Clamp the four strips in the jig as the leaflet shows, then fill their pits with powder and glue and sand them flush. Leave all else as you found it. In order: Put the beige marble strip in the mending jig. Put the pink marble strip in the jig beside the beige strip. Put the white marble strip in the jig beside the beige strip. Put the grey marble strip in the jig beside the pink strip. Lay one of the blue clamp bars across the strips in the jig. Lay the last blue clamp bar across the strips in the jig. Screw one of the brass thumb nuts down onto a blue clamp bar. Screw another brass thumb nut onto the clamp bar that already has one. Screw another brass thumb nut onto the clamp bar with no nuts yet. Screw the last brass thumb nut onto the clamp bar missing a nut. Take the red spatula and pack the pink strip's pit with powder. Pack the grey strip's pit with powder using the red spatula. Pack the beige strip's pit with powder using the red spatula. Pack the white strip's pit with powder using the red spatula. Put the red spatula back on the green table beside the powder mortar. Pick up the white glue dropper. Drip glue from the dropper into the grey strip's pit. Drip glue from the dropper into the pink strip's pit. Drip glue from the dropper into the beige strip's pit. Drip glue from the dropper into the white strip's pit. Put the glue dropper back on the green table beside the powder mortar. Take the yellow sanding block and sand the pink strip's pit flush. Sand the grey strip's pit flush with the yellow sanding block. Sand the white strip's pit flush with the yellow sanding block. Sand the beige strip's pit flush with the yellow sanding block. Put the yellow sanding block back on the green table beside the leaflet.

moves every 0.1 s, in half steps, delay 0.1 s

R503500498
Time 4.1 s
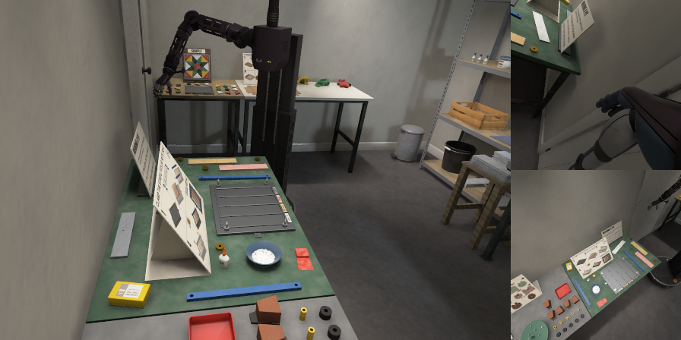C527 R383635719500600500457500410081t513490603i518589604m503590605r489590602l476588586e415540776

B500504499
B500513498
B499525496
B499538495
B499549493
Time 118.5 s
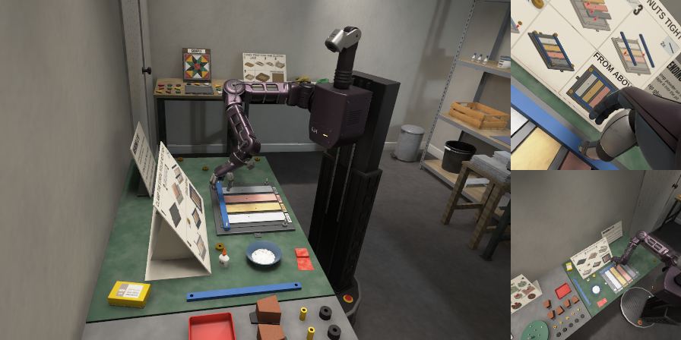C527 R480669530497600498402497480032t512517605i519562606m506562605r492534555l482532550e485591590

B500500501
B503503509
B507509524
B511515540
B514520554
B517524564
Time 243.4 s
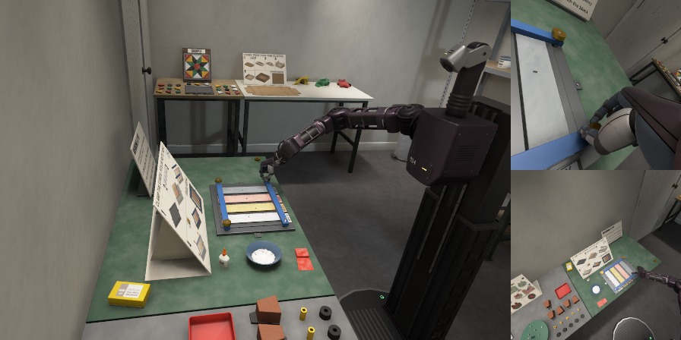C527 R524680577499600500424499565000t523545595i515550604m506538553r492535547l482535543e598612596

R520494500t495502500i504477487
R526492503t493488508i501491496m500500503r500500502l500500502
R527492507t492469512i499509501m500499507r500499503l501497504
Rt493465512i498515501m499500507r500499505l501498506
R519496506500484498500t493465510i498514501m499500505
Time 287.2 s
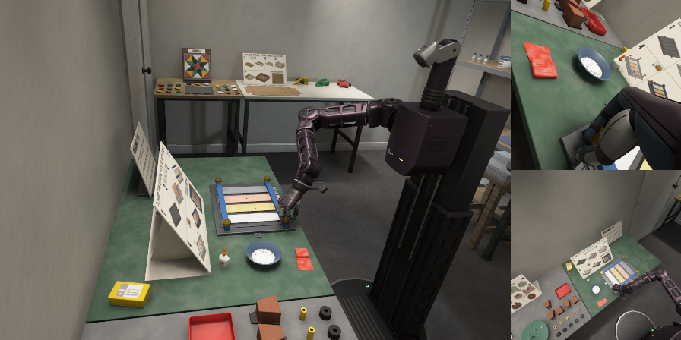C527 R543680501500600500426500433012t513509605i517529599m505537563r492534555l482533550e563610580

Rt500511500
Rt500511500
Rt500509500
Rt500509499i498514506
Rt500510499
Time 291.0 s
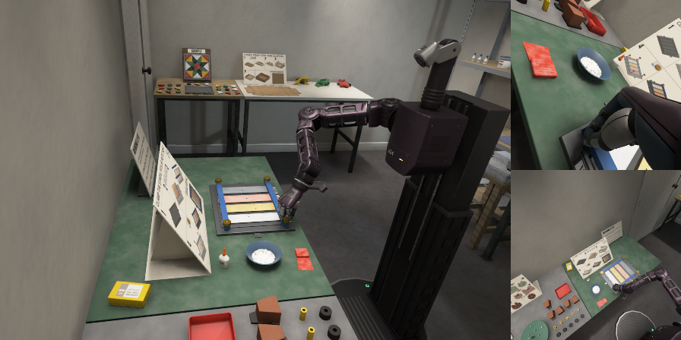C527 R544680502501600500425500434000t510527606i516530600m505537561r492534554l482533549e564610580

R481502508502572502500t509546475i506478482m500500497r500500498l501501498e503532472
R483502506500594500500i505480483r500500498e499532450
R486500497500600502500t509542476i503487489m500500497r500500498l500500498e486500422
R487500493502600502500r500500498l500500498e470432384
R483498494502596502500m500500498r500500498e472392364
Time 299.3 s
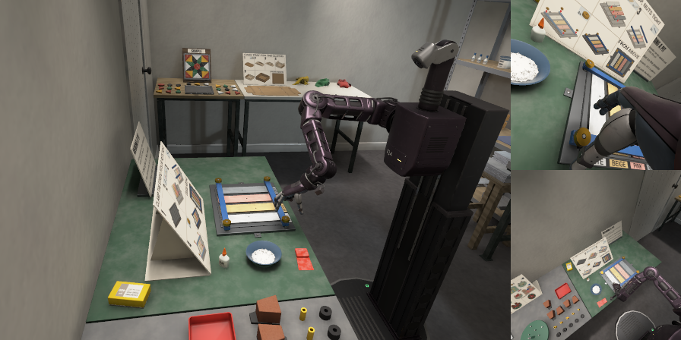C527 R543668497500600498401501517071t512498605i520581606m505581606r491534555l482533549e560588549

R532506405496474502500t500503499i500496499r500500501l500500501e513514431
R532516403496474502500t500504498i500494499e515528435
R531526411494474501500m500495500r500500501
R526526426494478499500t500499499e512560467
R520524448496484500500t500506500i500496500m500495499r500500499l501500499e507562489
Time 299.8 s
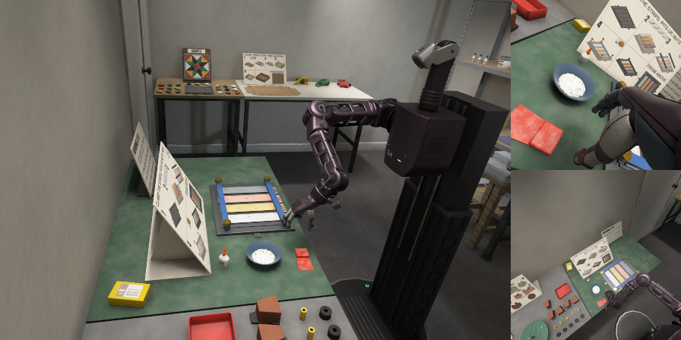C527 R550671476500600495400500497058t513505605i520574606m505576606r491534556l482533550e563593537

R511516469498492500500t501500500i500499500m500499500l501500500e507552493
R506506485498496502500t500499500i500501500
Rt500497500i500502500m500501500
R502500500
hold
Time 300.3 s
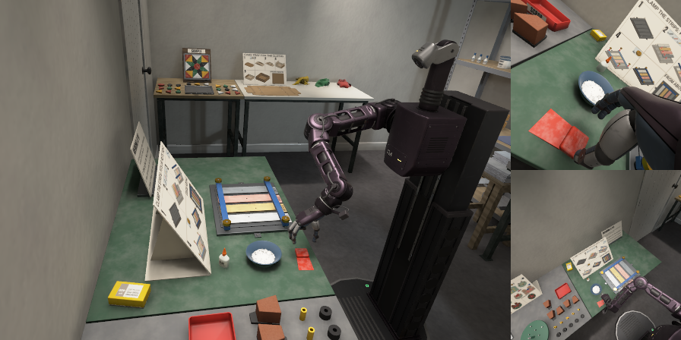C527 R553674468501600493401500489056t513505605i520574606m505573605r491534555l482533550e564603534

hold
hold
R502520500500502500500e504528500
R502540500e508552505
R502554500500502500500e513572509
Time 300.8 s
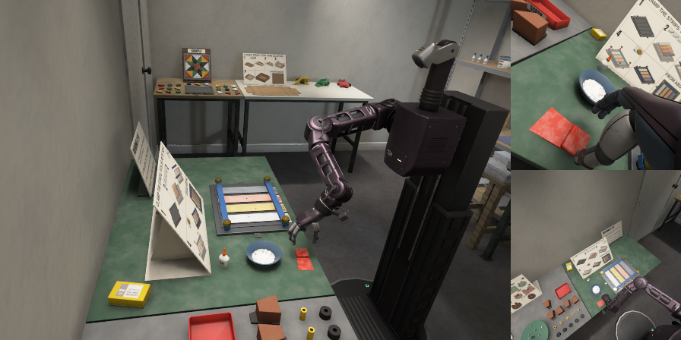C527 R553677468501600493401500490056t513505605i520574606m505574605r491534555l482533550e564604535

R502554500500502500500e517574510
R502546502e515560508
R502530502e510534505
R502514500e506518503
hold
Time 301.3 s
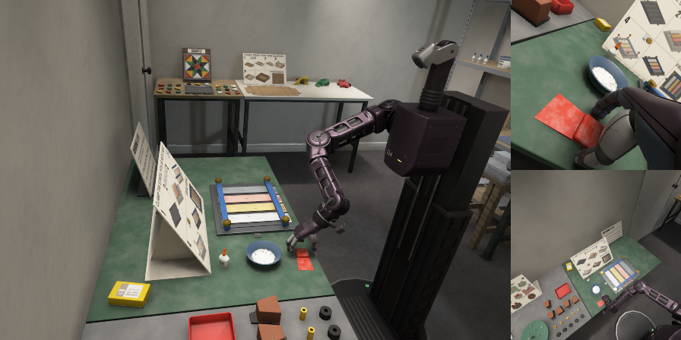C527 R553688468501600494400500491056t513505605i520574606m505574605r491534555l482533550e567619536

hold
Rt500504500i500496500m500495500
hold
Rt500504500i500496500m500495500
Rt500504500i500496500m500495500
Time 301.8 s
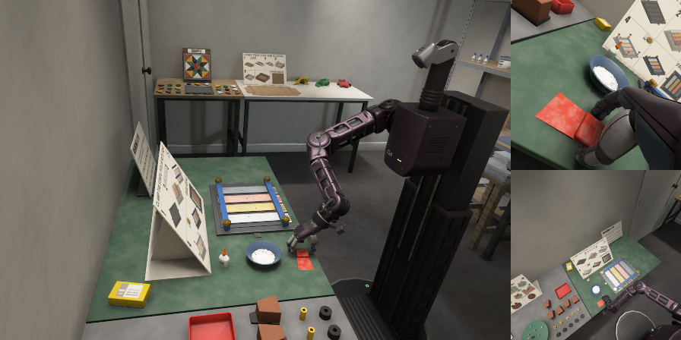C527 R553688468501600493400500491049t513508605i520570606m505569605r491534555l482533550e568620537

Rt500504500i500496500m500495500
Rt500504500i500495500m500495500
Rt500504500i500495500m500495500
Rt500504500i500495500m500498500
Rt500499500i500494500m500501500
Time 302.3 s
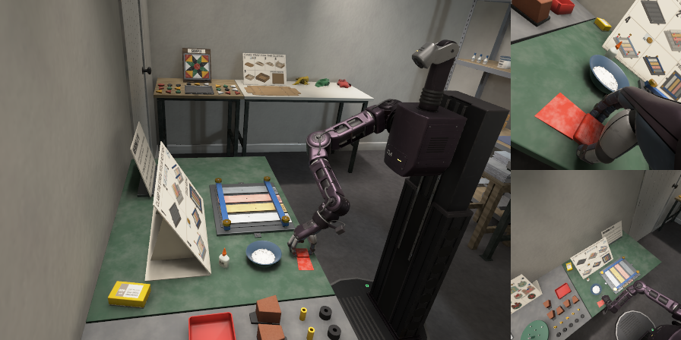C527 R553688468501600493400500491040t513511605i520564606m505564605r491534555l482533550e568620537

Rt500508499i500496499m500496499
Rt501523495i499490498m500489497r500500498l500500498
Rt503536488i498484495m500483494
Rt504537487i498482495m499483494r500500497
Rt504538486i498480494m499481493l501500498
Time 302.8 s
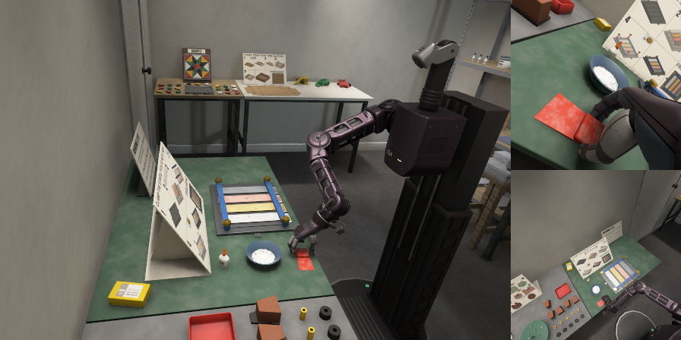C527 R553688468501600493400500491036t513514604i520562605m506563605r491534553l482533548e568620537

R502488500t504537487r500500498
R502470500r500500498l501500498
R500442498r500500498l500500498e484456502
R496418498502498500500e478428498
R488414497508490503500t504537486r500500498l500500498e480420500
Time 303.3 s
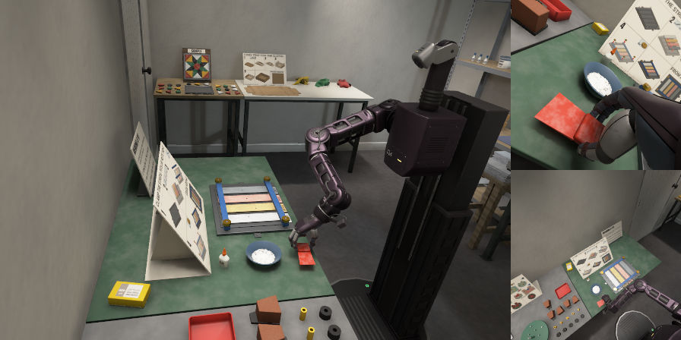C527 R553680468501600493400500490036t513514605i520562605m505562605r492534550l482533546e566616537

R474432495516478504500
R464454494520470504500
R460470494521468506500r500501499l500501499e498478498
R462478494521470506500e500490496
R462482494521468508500e500496496
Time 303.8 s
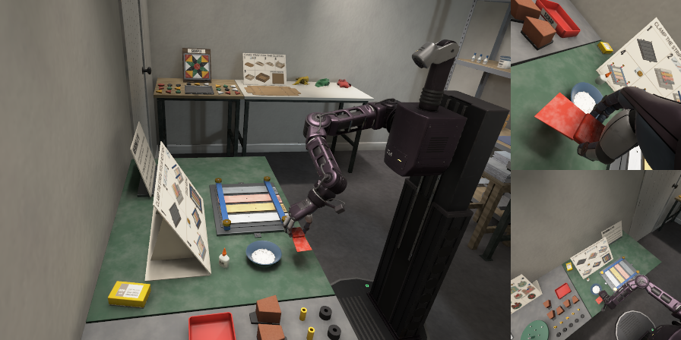C527 R545667467497600508405499469036t513514604i520562605m505562605r492534548l482534544e563602536

R463484492519468510500e500502498
R462484494519468510500r500501499l500501499e500504498
R462486494519468512500e502512502
R460486496519468514500e502514502
R460490496517468514500e500512498
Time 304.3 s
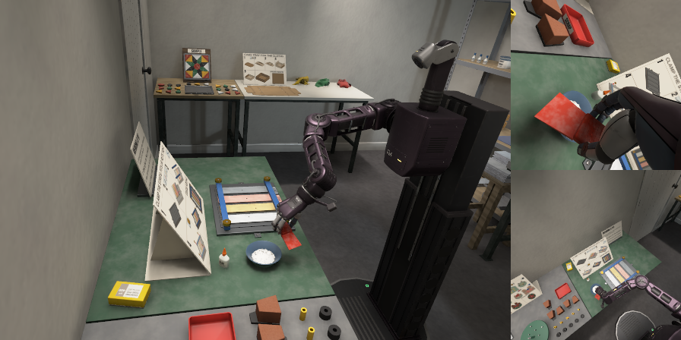C527 R534663466484596523417499444036t513514604i520562605m505562605r492535547l482535543e563603536

R462492496517468514500e500510498
R464492494516470516500e502512500
R462494496514470518500e502512502
R462498496514468518500
R462498498514468518500
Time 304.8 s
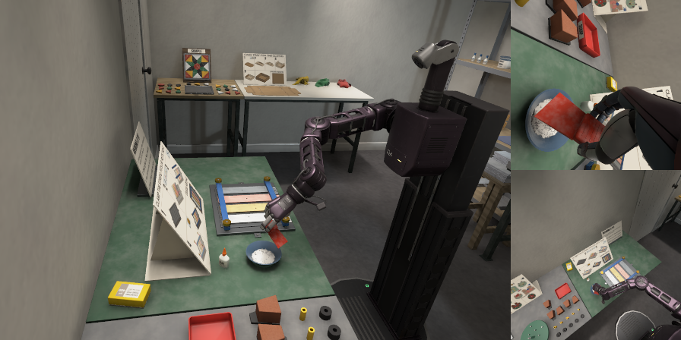C527 R522661465462588529438499421036t513514604i520562605m505562605r492535547l482535543e564606536

R464500498512468519500
R466502498510468519500
R468506499510470519500
R468510499510470519500
R476520497506476515500
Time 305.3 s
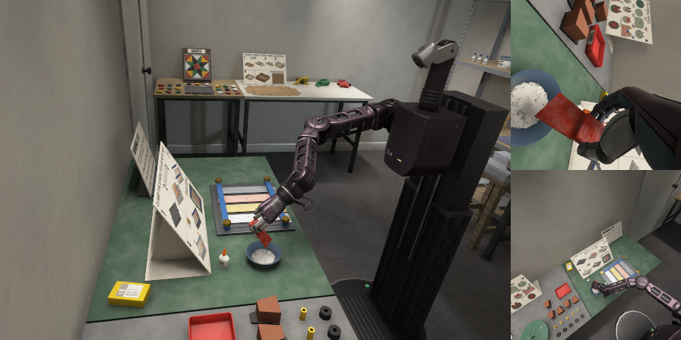C527 R513661465443578525460500408036t513514604i520562605m505562605r492535547l482535543e564606537

R488530499503488508500
R496528500
hold
hold
R504498498
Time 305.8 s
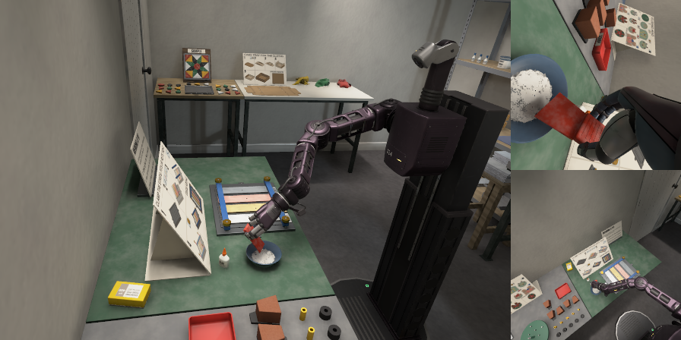C527 R509667465437574522468500405036t513514604i520562605m505562605r492535547l482535543e564610537

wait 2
R502500500500498500500
R500506498
R496518498500496500500
R494528495e511532493
R496530498502498500500e513536493
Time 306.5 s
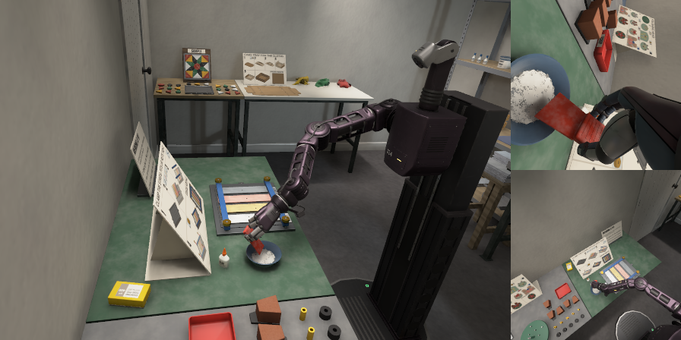C527 R509670464436574521469500405036t513514604i520562605m505562605r492535547l482535543e565613536

R500526500e511532495
R502518500e508522497
R506514499e506518499
R510506497e504514500
R515502495e504514502
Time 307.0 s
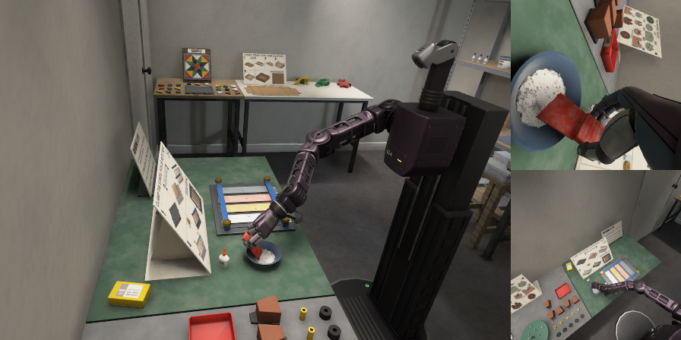C527 R509675464436574521470501405036t513514604i520562605m505562605r492535547l482535543e567618535

R515498495e504512504
R515498495e504512502
R517498494e504512502
R513492495e502510504
R508478497e497502508
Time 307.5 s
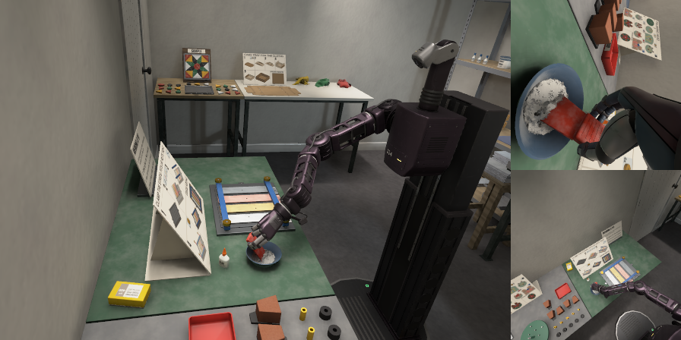C527 R512675463436574521470501405036t513514604i520562605m505562605r492535547l482535543e568621536

R502464500
R498450502
R496456502
R498476500
hold
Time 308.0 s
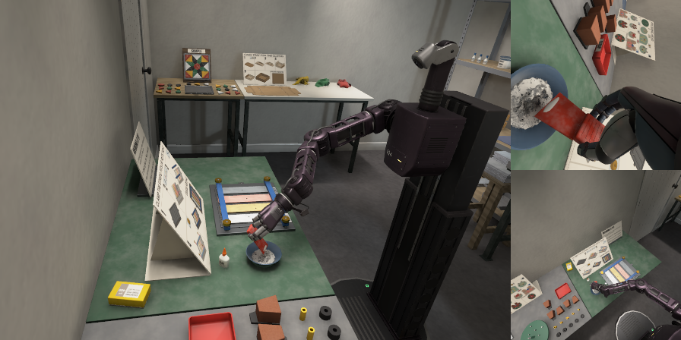C527 R512666463436574521470501405036t513514604i520562605m505562605r492535547l482535543e566618538

hold
hold
R502498500
R502494502
R499480510500502500500
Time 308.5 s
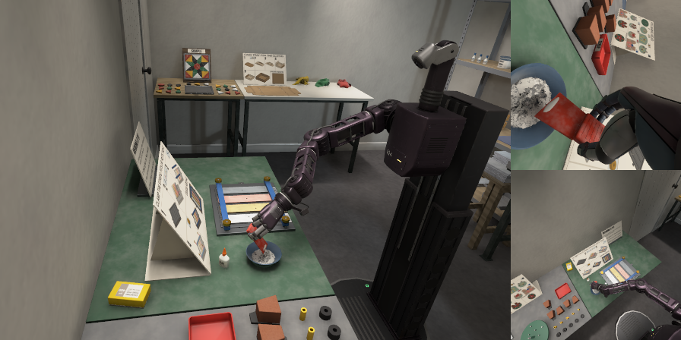C527 R512665463436574521470501405036t513514604i520562605m505562605r492535547l482535543e566618538

R493470525500506500500
R488474557500510502500
R485484587500516502500
R483490605502518502500e485494583
R483492607502520502500e491494584
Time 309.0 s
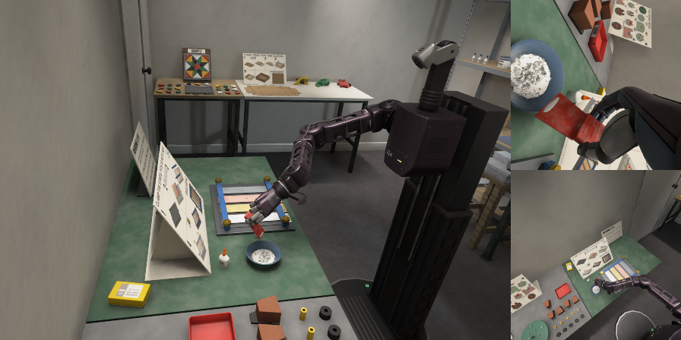C527 R508660479438573527460501408036t513514604i520562605m505562605r492535547l482535543e563616552

R483492607502520502500e495494582
R483496607502518502500e500496580
R483496607502518502500e504494577
R483498607502518502500e508496575
R483500605502518502500e513498572
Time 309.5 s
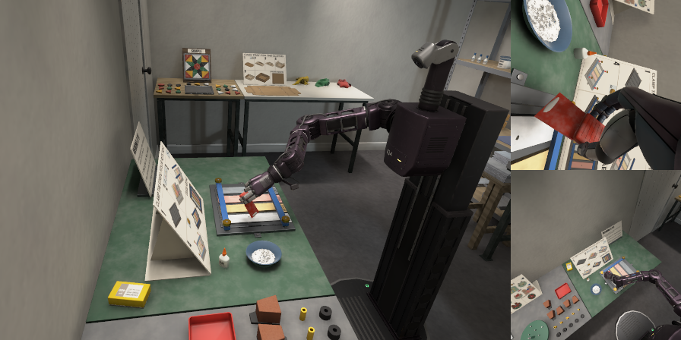C527 R504659505441572537447500415036t513514604i520562605m505562605r492535547l482535543e562615569

R483502607502518500500e515496570
R483502607502520500500e517494566
R483504605504520502500e520494562
R483506605504518502500e522496559
R483510603504518502500e523498553
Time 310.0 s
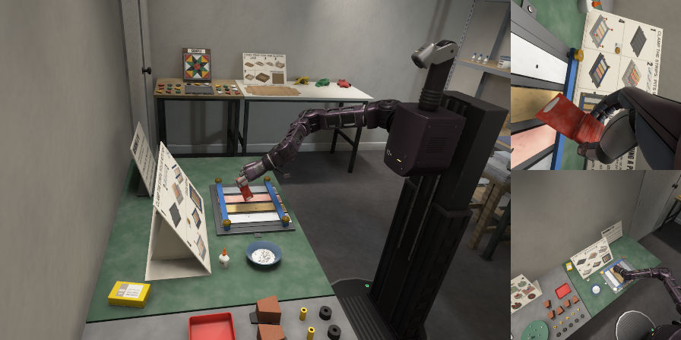C527 R499660533447571547434501425036t513514604i520562605m505562605r492535547l482535543e566614587

R486516595504518502500e521502544
R490524575504516504500e517506530
R496530540504508504500e511514511
R501530512506502505500
R502520498504500502500
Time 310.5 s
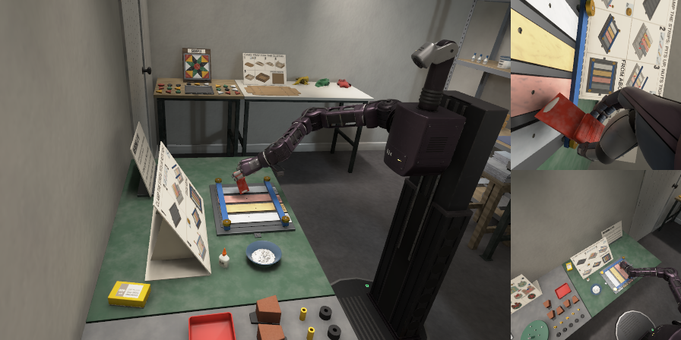C527 R496666551451568555426501433036t513514604i520562605m505562605r492535547l482535543e571615596

hold
hold
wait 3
R502496496
hold
hold
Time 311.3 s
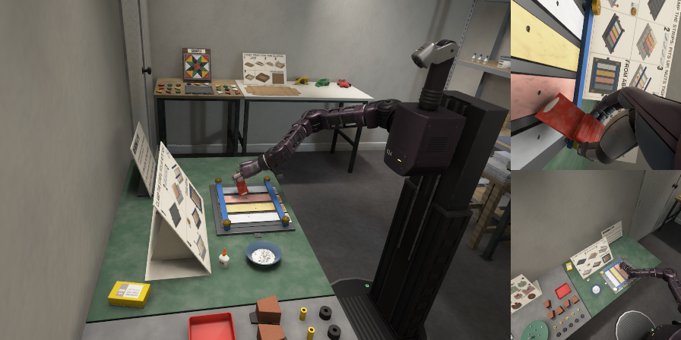C527 R496667551451567556426501433036t513514604i520562605m505562605r492535547l482535543e571616595

hold
R499506486502500502500
R498512478504500504500
R502514480506502505500
R505512490506500505500
R504506496
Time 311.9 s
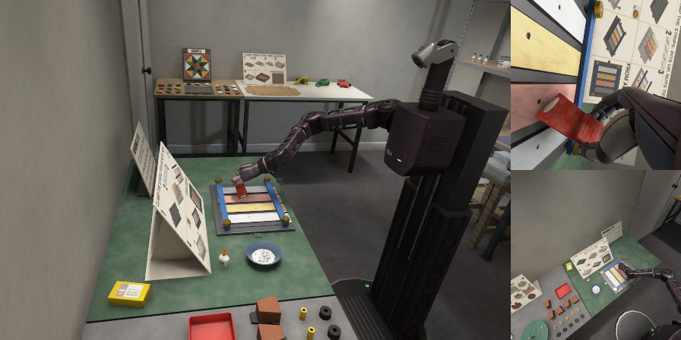C527 R496670548450564558425501433036t513514604i520562605m505562605r492535547l482535543e570619592

hold
hold
R511496491513500511500
R520494482524500523500
R525494476531500527500
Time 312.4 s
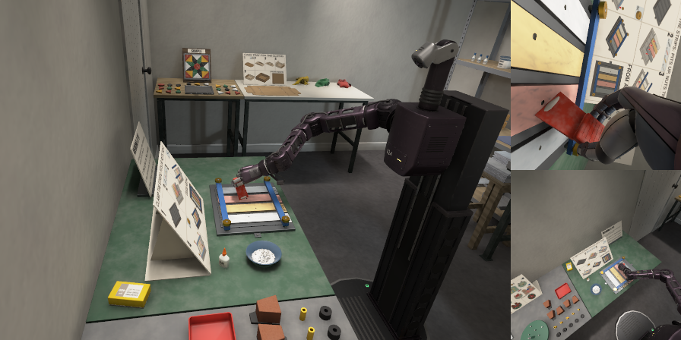C527 R497670547446558561426501433036t513514604i520562605m505562605r492535547l482535543e570621590

R524496478530502525500
R526496487520500516500
R525498495509500507500
R524498501
R522500502498500500500e501496510
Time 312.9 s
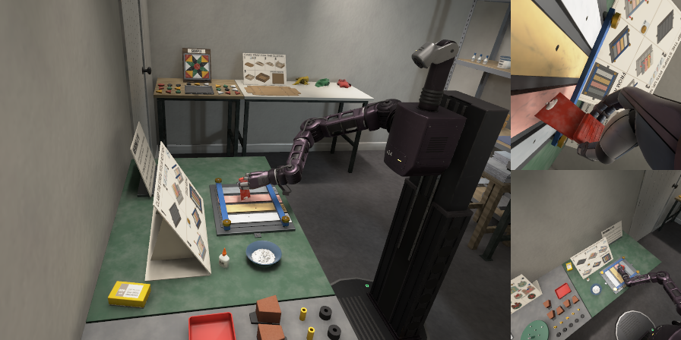C527 R503668544439538569426501433036t513514605i520562605m505562605r492535547l482535543e571624587

R509500507487500489500
R497500514476500479500
R490502519471500473500
R488502519470500475500
R491496513478500482500
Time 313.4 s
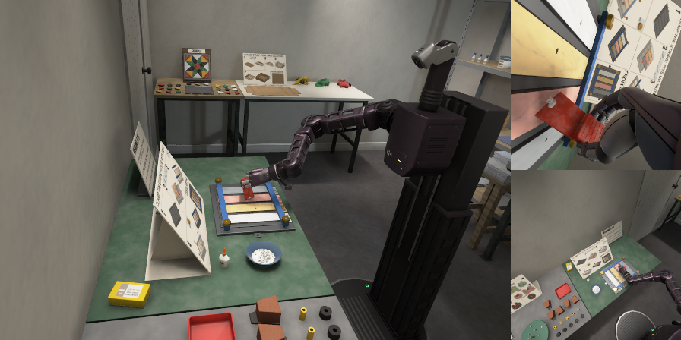C527 R504669547444554563426501433036t513514605i520562605m505562605r492535547l482535543e571621593

R491490507487500489500
R489492513496500496500
R486500521502500502500
R490504515504500504500
R500506500506500505500
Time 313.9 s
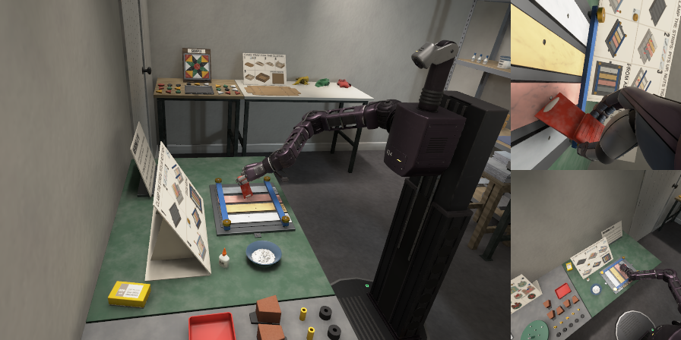C527 R500669551450565557426501433036t513514605i520562605m505562605r492535547l482535543e572618596

R510502485515500514500
R516496478526500523500
R519494474529500527500
R519496474530500525500e492520463
R513498475520500516500e491510469
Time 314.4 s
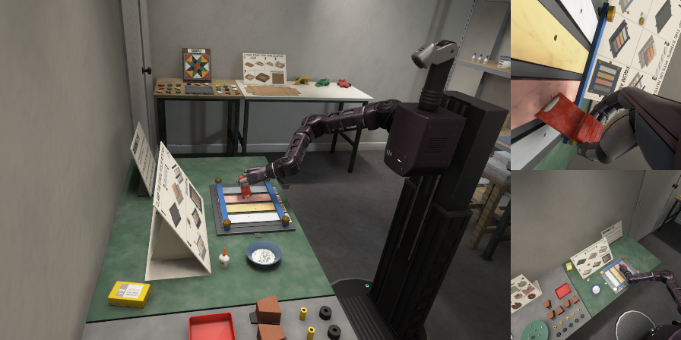C527 R502669548441546566426501433036t513514605i520562605m505562605r492535547l482535543e571623590

R505500474
R499500476
R496500479498500498500
R491500491487500489500
R485502505476500479500
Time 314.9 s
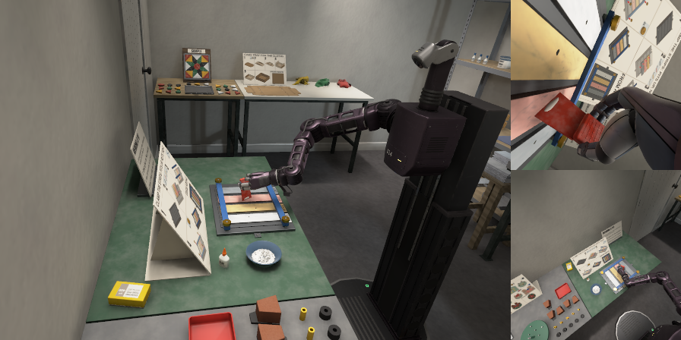C527 R502668542439540569426501433036t513514604i520562605m505562605r492535547l482535543e570624586

R484502514470500475500
R484502516470500475500
R489496513478500482500
R495488508487500489500
R500488502494500495500
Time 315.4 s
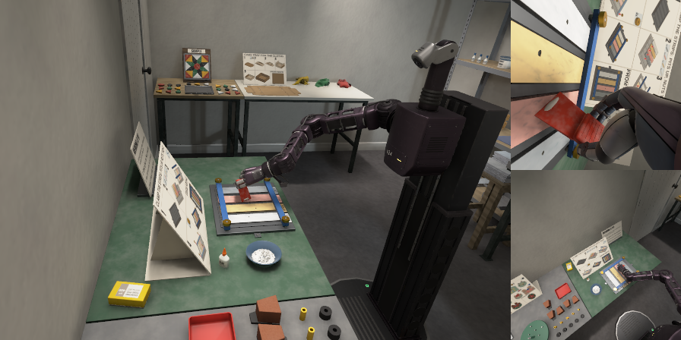C527 R499670545449564558426501433036t513514604i520562605m505562605r492535547l482535543e571620591

R502494500
hold
Rt502537486m499481493r499501499
hold
hold
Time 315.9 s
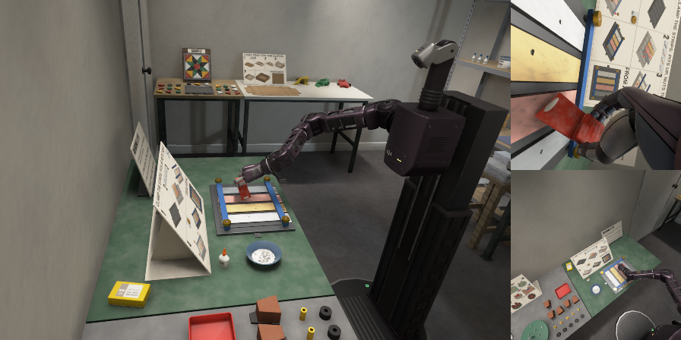C527 R499669546450566556426501433036t513514604i520562605m505562605r491536547l482535543e571619592

R491502507502500502500
R482504516504500502500
R487506513504500502500
R500506502506500505500
R513502487515500514500
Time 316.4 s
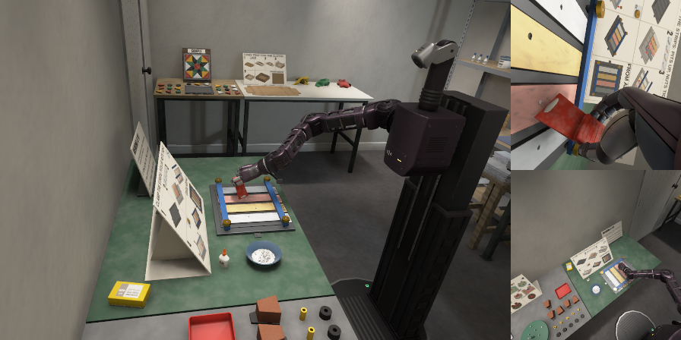C527 R496670548449564558425501433036t512514604i520562605m504562605r491536547l482535543e571619592

R522496482524500523500e496514479
R525494476529500527500e495516473
R524496478530500525500e497518474
R524498486520500516500e500514484
R525498495
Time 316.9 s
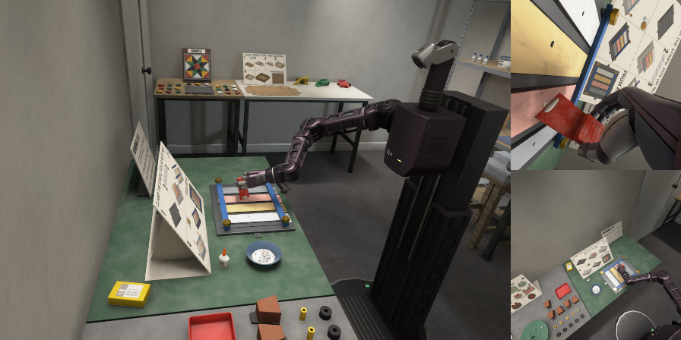C527 R500669544439540568425501433036t512514604i519562605m504562605r491536547l482535543e570623587

R524500501
R522500502498500498500
R509500507489500491500
R497500514476500479500
R490502519471500473500
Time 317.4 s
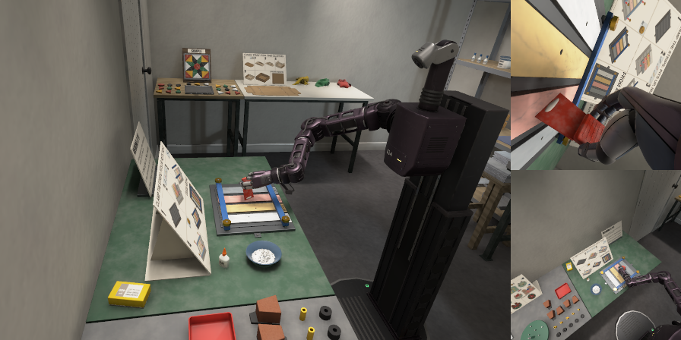C527 R504669545441545567425501433036t512514604i519562605m504562605r491536547l482535543e571624589

R488502517470500475500
R491496511478500482500
R489488507487500489500t505537487
R477482512
R466484517
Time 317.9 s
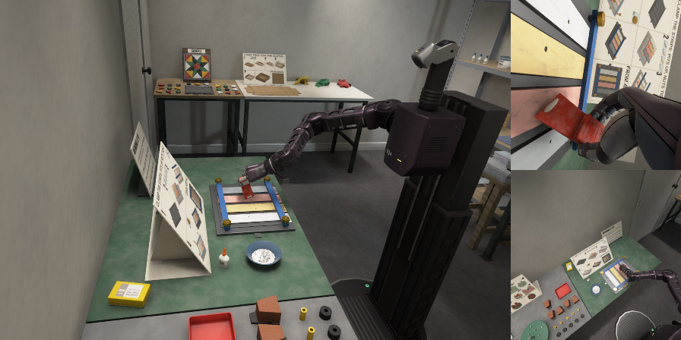C527 R501669549450566556426501433036t512514604i519562605m504562605r491536547l482535543e572620595

R475490511500500500500
R490496503
hold
hold
hold
R516506502504498502500
